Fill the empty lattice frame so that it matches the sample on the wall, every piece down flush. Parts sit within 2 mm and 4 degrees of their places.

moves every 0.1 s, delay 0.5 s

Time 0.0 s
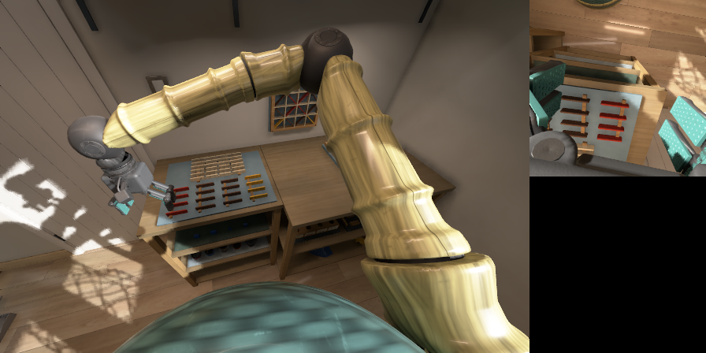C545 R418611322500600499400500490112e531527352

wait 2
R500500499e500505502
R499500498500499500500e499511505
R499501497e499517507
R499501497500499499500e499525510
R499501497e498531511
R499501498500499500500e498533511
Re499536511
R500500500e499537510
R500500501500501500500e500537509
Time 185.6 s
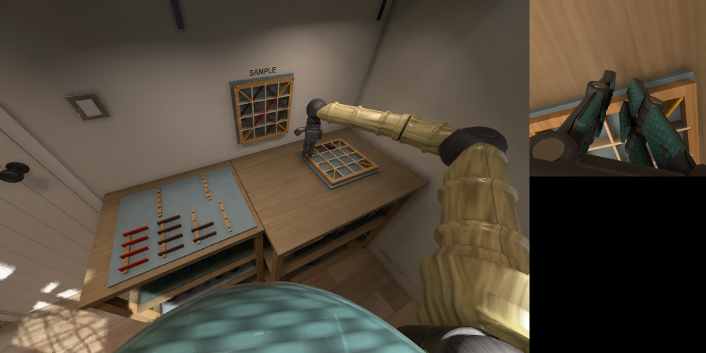C545 R555644427499600500516501599017e634573338

R456499466500493501500
R458500465499494500500e483501511
R457500465499494500500e481502512
R457500466500494500500e478499513
R457499466500494500500e475497514
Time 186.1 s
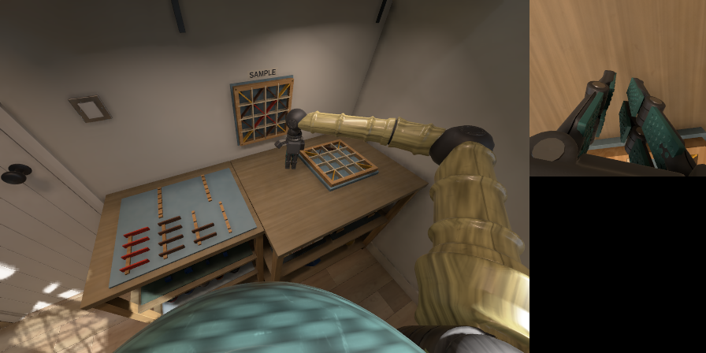C545 R531646408500600499504501600017e630573341

R457500464499494500500e474499514
R457500465499494501500e472500514
R457500466500494501500e470499514
R457500465500493500500e466500515
R457500464500493500500e466500514
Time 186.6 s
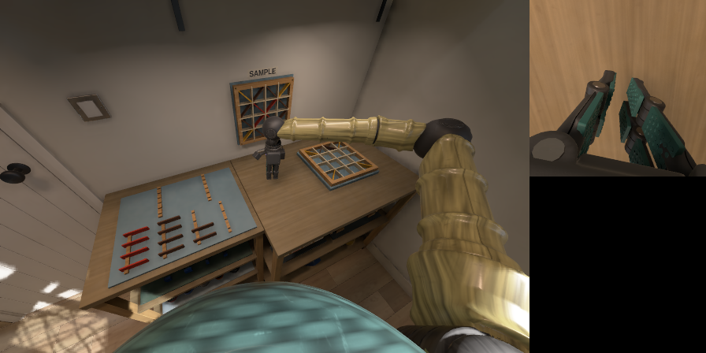C545 R508645389500600499492501600017e620572347

R457500465500494500500e464499513
R458500465499494500500e460500513
R458499465499494501500e459499511
R457500465500494501500e456499510
R458502465500494500500e454502509
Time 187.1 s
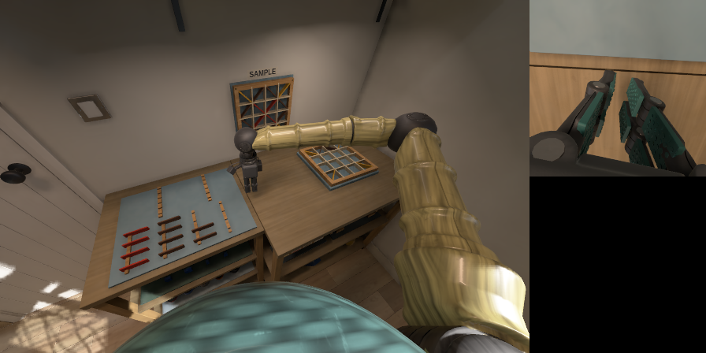C545 R484645370500600499480501598017e604572355

R457502466500494500500e453503508
R458506466500494500500
R462510469500494501500
R468514473500495501500
R481517484
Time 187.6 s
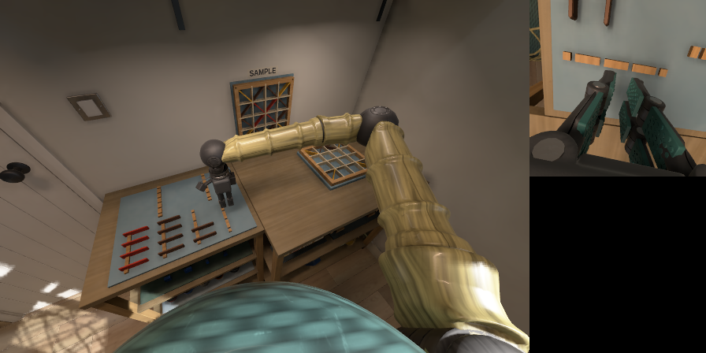C545 R461645351500600499469501595017e582570362

R493516494
R499510499
hold
R500500500500499500500
hold
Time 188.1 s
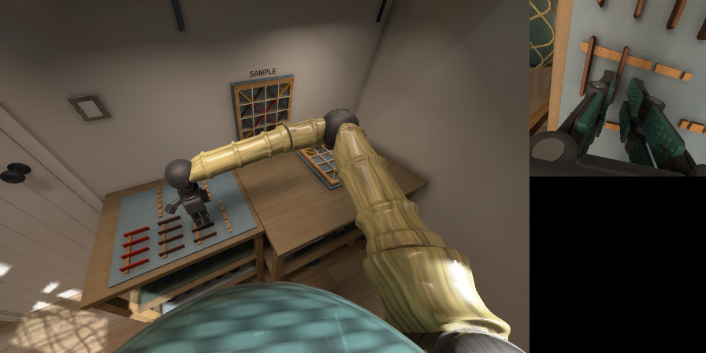C545 R441650335500600499460501591017e557573365

hold
hold
hold
hold
R501500500
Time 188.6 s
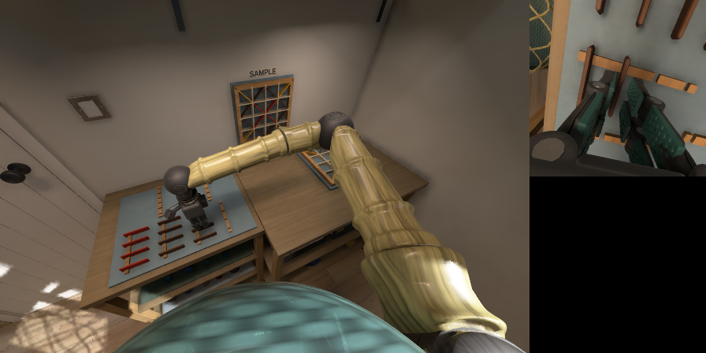C545 R440654335500600499459501591017e554575365

hold
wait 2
R499505500e499507500
R499510500
R500512500
R500510500
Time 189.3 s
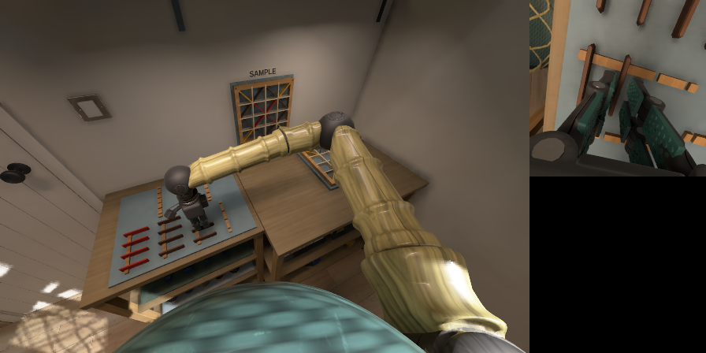C545 R441654335500600499459501591017e554575365

R500507499
R500503500
hold
R500501500500500500483
hold
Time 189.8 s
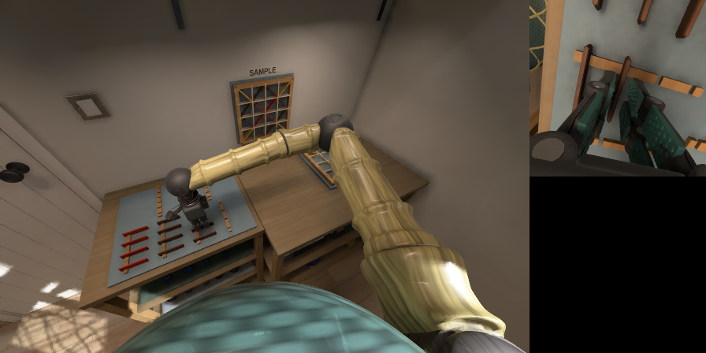C545 R440657335500600499459501591017e554577365

R500500500
hold
hold
hold
R500496500
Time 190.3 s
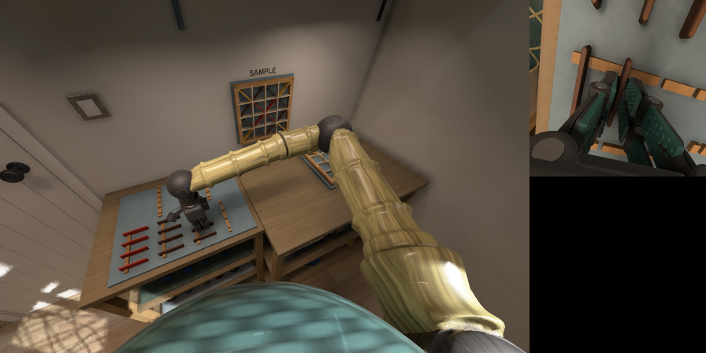C545 R440658335500600499459501591007e554578365

R500491500
R500482500
R503475502
R513471510500498500500
R525472519499496500500e532485498
R535479526499494500500e543492497
R540487530500493500500e546495495
